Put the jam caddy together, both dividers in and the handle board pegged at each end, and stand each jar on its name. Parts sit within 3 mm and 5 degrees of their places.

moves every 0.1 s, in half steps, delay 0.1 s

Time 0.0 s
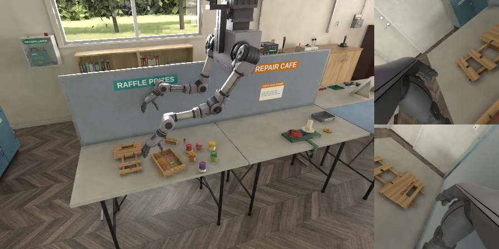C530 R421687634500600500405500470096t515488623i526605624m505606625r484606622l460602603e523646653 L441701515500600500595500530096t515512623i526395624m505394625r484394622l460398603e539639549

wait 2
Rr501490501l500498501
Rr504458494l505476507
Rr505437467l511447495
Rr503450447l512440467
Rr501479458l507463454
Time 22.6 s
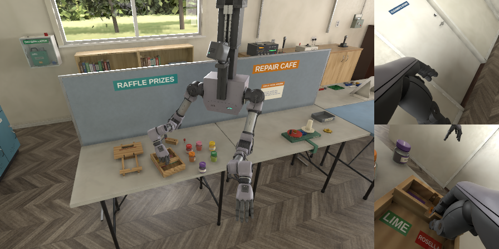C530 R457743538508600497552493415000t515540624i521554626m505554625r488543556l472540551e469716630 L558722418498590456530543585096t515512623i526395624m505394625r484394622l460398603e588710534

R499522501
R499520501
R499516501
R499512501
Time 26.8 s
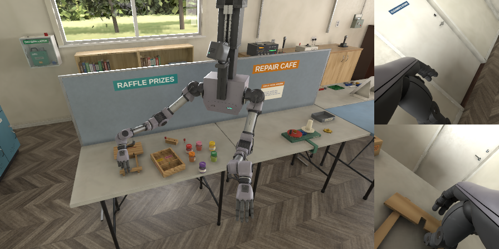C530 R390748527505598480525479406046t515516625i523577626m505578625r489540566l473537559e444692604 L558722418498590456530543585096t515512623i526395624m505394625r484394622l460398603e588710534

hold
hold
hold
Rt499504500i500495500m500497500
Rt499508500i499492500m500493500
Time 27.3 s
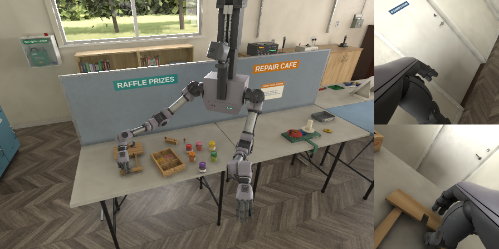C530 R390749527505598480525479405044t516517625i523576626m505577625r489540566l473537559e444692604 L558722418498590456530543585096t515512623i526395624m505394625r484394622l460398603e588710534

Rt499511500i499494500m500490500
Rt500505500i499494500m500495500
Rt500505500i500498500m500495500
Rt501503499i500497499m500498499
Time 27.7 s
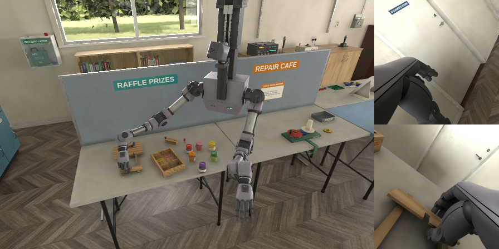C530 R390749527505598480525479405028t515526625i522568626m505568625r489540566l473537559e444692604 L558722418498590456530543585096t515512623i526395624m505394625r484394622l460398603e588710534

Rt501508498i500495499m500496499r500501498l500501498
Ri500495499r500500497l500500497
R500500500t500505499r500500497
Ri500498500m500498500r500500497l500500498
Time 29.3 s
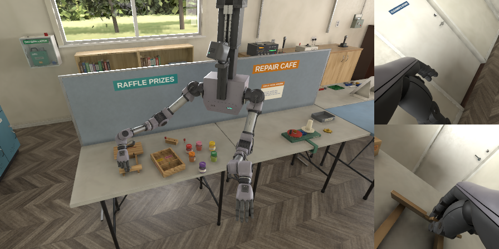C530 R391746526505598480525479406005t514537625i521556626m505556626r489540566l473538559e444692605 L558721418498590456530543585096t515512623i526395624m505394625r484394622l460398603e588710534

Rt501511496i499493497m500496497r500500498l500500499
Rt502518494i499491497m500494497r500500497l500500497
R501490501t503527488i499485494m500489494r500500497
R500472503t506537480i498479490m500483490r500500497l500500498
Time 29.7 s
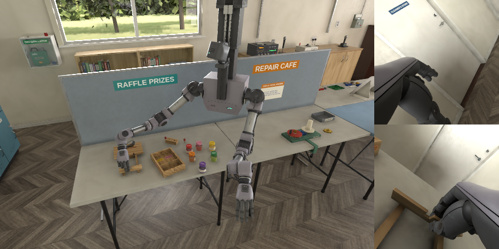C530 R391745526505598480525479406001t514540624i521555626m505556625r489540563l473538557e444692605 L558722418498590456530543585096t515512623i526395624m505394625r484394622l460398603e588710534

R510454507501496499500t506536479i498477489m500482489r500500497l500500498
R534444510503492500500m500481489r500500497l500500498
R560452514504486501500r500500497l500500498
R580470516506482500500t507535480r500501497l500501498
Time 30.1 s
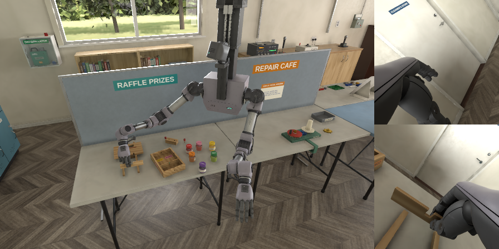C530 R398735528505598482531481407000t514541623i521555626m505556625r489540560l473538554e443694614 L558722418498590456530543585096t515512623i526395624m505394625r484394622l460398603e588710534

R593478517506478500500
R606480518506476500500i498476488r500501498l500501498
R614480520506474500500
R616480522508474500500
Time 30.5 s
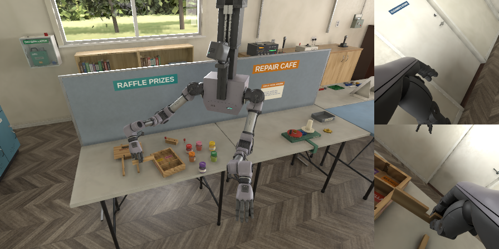C530 R420730533507599488547486413000t514541623i521555626m505556625r488541557l473539552e446698625 L558722418498590456530542585096t515512623i526395624m505394625r484394622l460398603e588710534

R616478522508474500500r500501499l500501499
R614478520507474498500
R603482518507476498500
R591482516506478500500
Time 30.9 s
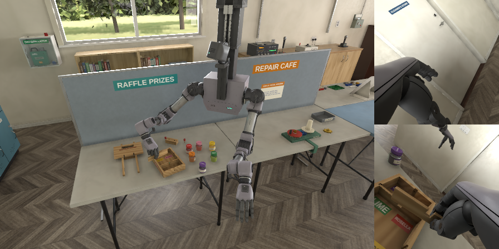C530 R445725537508600495562491422000t514541623i521555626m505556625r488542556l472540551e451703629 L558722418498590456530542585096t515512623i526395624m505394625r484394622l460398603e588710534

R573486512506482500500
R554490509504488498500
R533494506501492499500
hold
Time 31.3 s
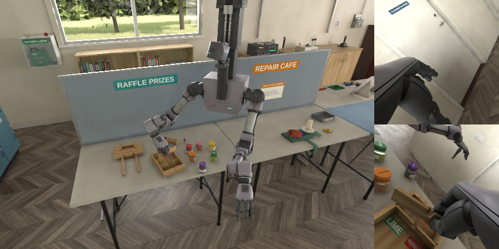C530 R457723540508600498570493429000t514541623i521555626m505556625r488542556l472540551e456707627 L558721418498590456530543585096t515512623i526395624m505394625r484394622l460398603e588710534

R501500499
hold
hold
hold
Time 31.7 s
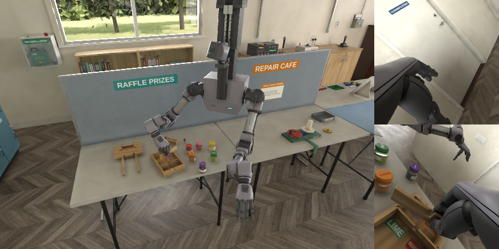C530 R458723540508600498570493429000t514541623i521555626m505556625r488542556l472540551e456708627 L558722418498590456530543585096t515512623i526395624m505394625r484394622l460398603e588710534

B500500499
B503503489
B508509473
B513514456
B516517445
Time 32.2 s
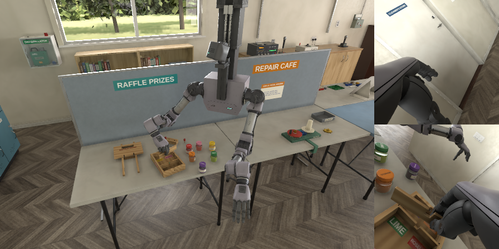C530 R455723543508600498566493425000t514541623i521555626m505556625r488542556l472540551e459707631 L549722416496590456535542584096t515512623i526395624m505394625r484394622l460398603e584710528

B517518442
R499500501501500501500 B514516449
Rt507534481r500501500 B511512462
R501500501 B505506481
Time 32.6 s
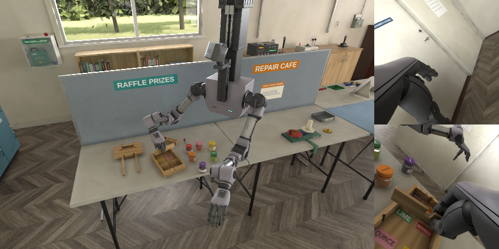C530 R449723552507600497553493416000t514541623i521555626m505556625r488542556l472540551e467708638 L521721411489590457548542577096t515512623i526395624m505394625r484394622l460398603e575710518

hold
hold
hold
hold
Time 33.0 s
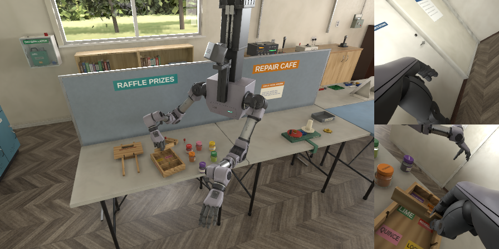C530 R449723554507600497551494415000t514541623i521555626m505556625r488543556l472540551e468708638 L518722411488590458549542576096t515512623i526395624m505394625r484394622l460398603e574710517

hold
hold
hold
R500506500e500506500 L500506500e500506500
R500518500e500518500 L500518500e500518500
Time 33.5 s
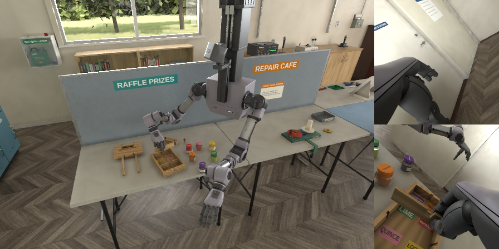C530 R448723553507600497552494415000t514541623i521555626m505556625r488543556l472540551e468708638 L518722411488590458549543576096t515512623i526395624m505394625r484394622l460398603e574710517

R500528500e500530500 L500530500e500530500
R500526500e500528500 L500528500e500528500
R500516500e500516500 L500514500e500516500
hold
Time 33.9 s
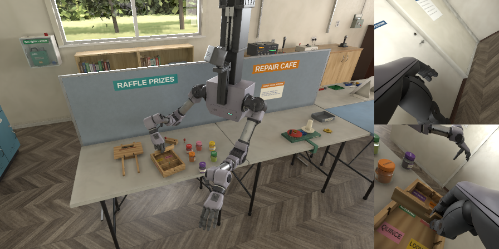C530 R449729553507600497552494415000t514541623i521555626m505556625r488543556l472540551e468713638 L518727411488590458549542576096t515512623i526395624m505394625r484394622l460398603e574716517

hold
R500500500
hold
Ri498475487m500481488
R499508501
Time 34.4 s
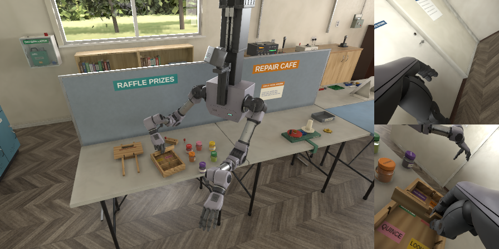C530 R448729553507600497552494415000t514541623i521555626m505556625r488543556l472540551e468713638 L518727411488590458549543576096t515512623i526395624m505394625r484394622l460398603e574715517

R497520503
R500528503
R501526501
R500518500
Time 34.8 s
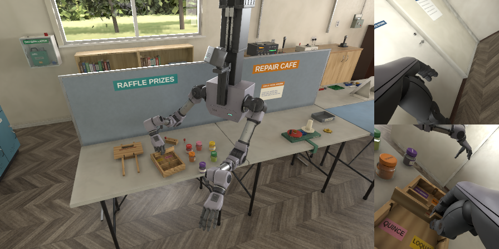C530 R448734554507600497552494415000t514541623i521555626m505555625r488543556l472540551e470715639 L518727411488590458549542576096t515512623i526395624m505394625r484394622l460398603e574715517

hold
R500500500500498500500
hold
hold
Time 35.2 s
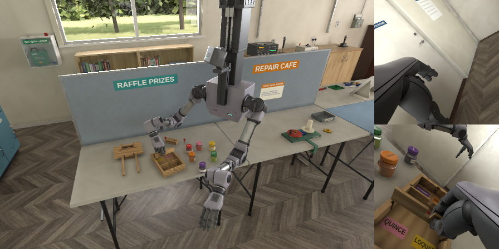C530 R448735554507600497552494415000t514541623i521555626m505555625r488543556l472540551e470715638 L518727411488590458549543576096t515512623i526395624m505394625r484394622l460398603e574715517

R499504499500502500500
R499508499500504503500
R500510500500504503500
R500512500
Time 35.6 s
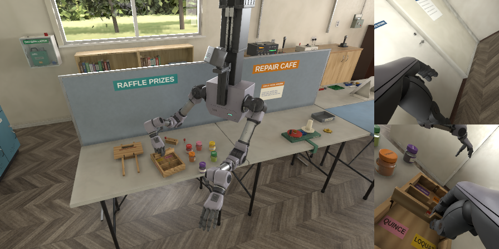C530 R448736554506600497551494414000t514541623i521555626m505555625r488543556l472540551e472716638 L518727411488590458549543576096t515512623i526395624m505394625r484394622l460398603e574715517

R500514500t507534482m500481489
R500514500
R500514500
R500514500
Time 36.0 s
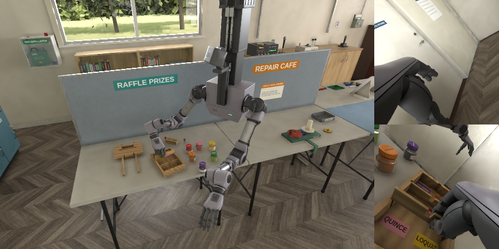C530 R448739554506600497550494414000t515541624i521555626m505555625r488543556l472540551e473717638 L518727411488590458549543576096t515512623i526395624m505394625r484394622l460398603e574715517

hold
R499502501
hold
hold
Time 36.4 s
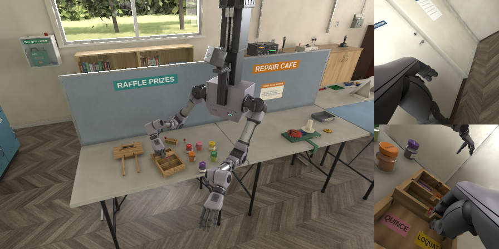C530 R448740554506600497550494414000t515541624i521555626m505555625r488543556l472540551e474717638 L518727411488590458549543576096t515512623i526395624m505394625r484394622l460398603e574715517

R500508500
R500516500
R500520500
R499522501
R497522500
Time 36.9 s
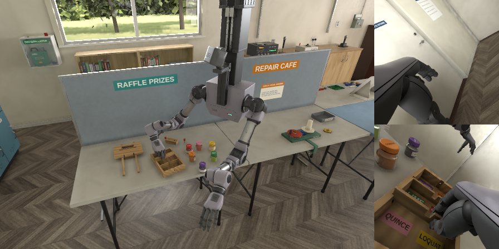C530 R448743553506600497550494414000t515541624i521555626m505555625r488543556l472540551e476719637 L518727411488590458549543576096t515512623i526395624m505394625r484394622l460398603e574715517

R497520500
R499516501
R499512501
hold
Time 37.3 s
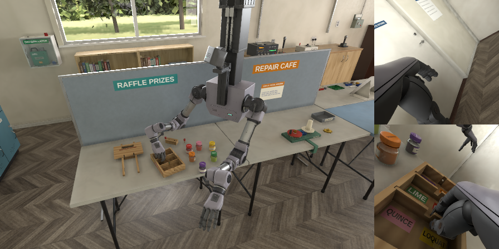C530 R448747553506600497550494414000t515541624i521555626m505555625r488543556l472540551e477720637 L518727411488590458549543576096t515512623i526395624m505394625r484394622l460398603e574715517

R499504501
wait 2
R499506501t503518493i499487495m500490495
Rt500499500i500499500m500499500
Ri500501500m500501500
R499504501
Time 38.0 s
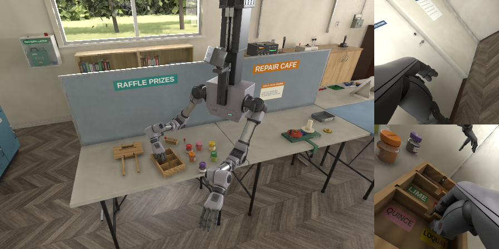C530 R448748553506600497550494414003t515539624i521557626m505557626r488543556l472540551e477720637 L518727411488590458549543576096t515512623i526395624m505394625r484394622l460398603e574715517

R500500500t500500499i500500499m500500499
R500496500t500499500i500501500m500501500
Rt500495500i500504500m500504500
R500494500t500491500i501509499m500509499r500498504l500499504
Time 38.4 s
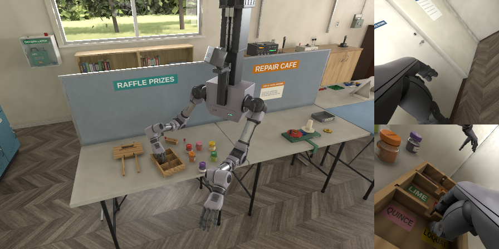C530 R448748553506600497550494414007t515537624i521559626m505559625r488543556l472540551e477720637 L518727411488590458549543576096t515512623i526395624m505394625r484394622l460398603e574715517

R500482500t500489500i501510499m500511500r500499505l501498505
R500468500t500490500i501508499r500499505l501498506
R499454501i500504500r500499505l500499504
R496444502501504501500m500501500r500499504l500500503
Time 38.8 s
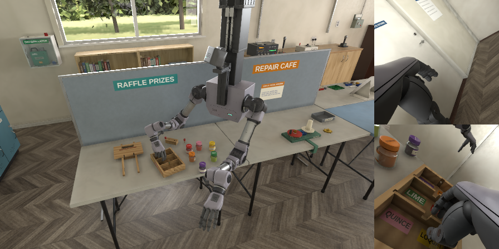C530 R448741554506600497550494414029t515525624i522569625m505569625r488541562l473538558e474718638 L518727411488590458549543576096t515512623i526395624m505394625r484394622l460398603e574715517

R479446502507518501500r500499504
R459452506514536502500
R441466511519550503500
R430478514522556506500
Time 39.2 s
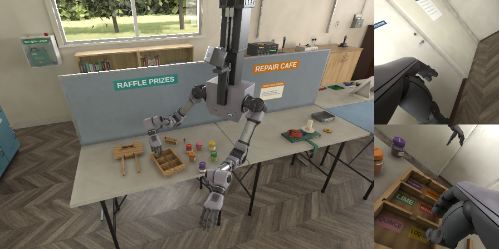C530 R439731555504600505528504404030t515524624i522569625m505569625r489540566l473538559e468713638 L518727411488590458549543576096t515512623i526395624m505394625r484394622l460398603e574715517

R422490520523560507500
R415496525522562509500
R409502531519564512500
R407508537516562512500
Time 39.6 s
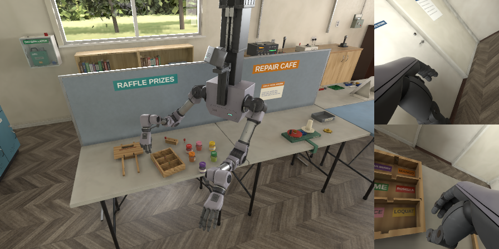C530 R421729561504598519482519404030t515524624i522569625m505569625r489540566l473538559e465712634 L518727411488590458549543576096t515512623i526395624m505394625r484394622l460398603e574715517

R406512544516562515500
R405514551514562518500
R401516558512562522500
R404516564511560524500
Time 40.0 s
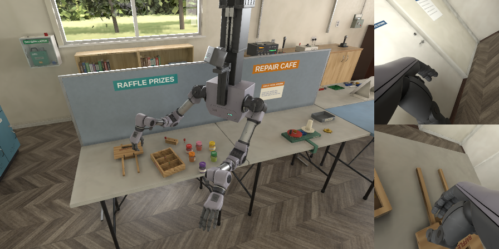C530 R400732572504596526438523425030t515524624i522569625m505569625r489540566l473538559e463710634 L518727411488590458549543576096t515512623i526395624m505394625r484394622l460398603e574715517

R406516573510560528500
R413514580508556529500
R420512590507552531500
R426508595506550532500
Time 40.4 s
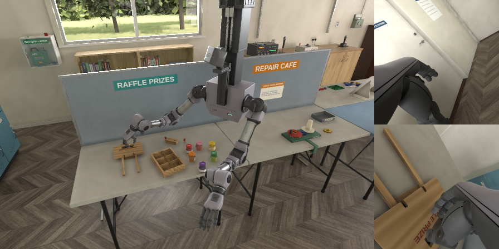C530 R381734590497595531409510461030t515524624i522569625m505569625r489540566l473538559e462708638 L518727411488590458549543576096t515512623i526395624m505394625r484394622l460398603e574715517

R440506586504542531500
R454508574504534525500
R474522546502520515500
R490534520502508507500
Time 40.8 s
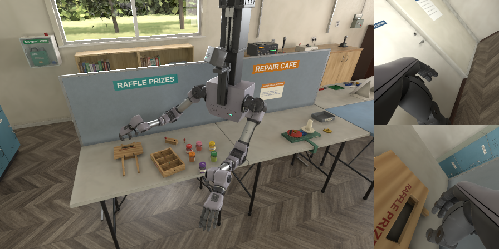C530 R370736605489593535401494485030t515524624i522569625m505569625r489540566l473538559e462707644 L518727411488590458549543576096t515512623i526395624m505394625r484394622l460398603e574715517

R499526504
R500510500501500501500
hold
hold
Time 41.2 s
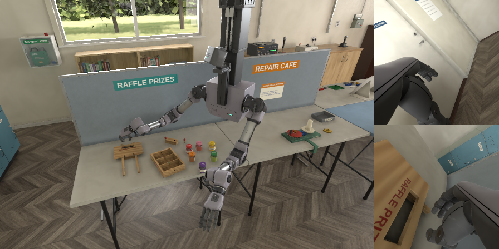C530 R370740606488593536401493486030t515524624i522569625m505569625r489540566l473538559e463708643 L518727411488590458549543576096t515512623i526395624m505394625r484394622l460398603e574715517

Ri500499500m500499500
R501500499t501502500
Rt501512498i500495499m500494498r500500498l500500499
Rt500501500i500499500m500499500r500499500l500500501
Rt500506499i500496499m500496499r500500499l500500499
